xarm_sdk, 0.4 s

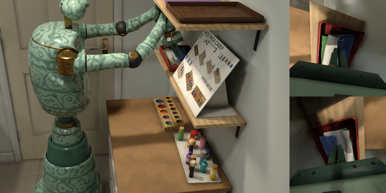R 641 -63 1216, 40 1 -91, -91 2 -40, 4. L 641 107 1223, 42 1 -91, 91 -2 42, 5. Base. Camera 154 -1751 1896, 16 86 -48, 99 -16 4
right.set_servo_cartesian([641.4, -62.6, 1216.4, -156.1, 1.2, -90.9])
right.set_gripper_position(32)
left.set_servo_cartesian([640.8, 106.9, 1222.7, 155.4, -1.1, 89.2])
left.set_gripper_position(39)
base.move(0.0, 0.0, 0.0)

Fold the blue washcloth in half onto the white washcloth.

right.set_servo_cartesian([638.7, -62.0, 1210.5, -158.7, 1.1, -91.0])
right.set_gripper_position(10)
left.set_servo_cartesian([637.6, 107.3, 1218.1, 157.9, -1.0, 89.2])
left.set_gripper_position(32)
base.move(0.0, 0.1, 0.0)
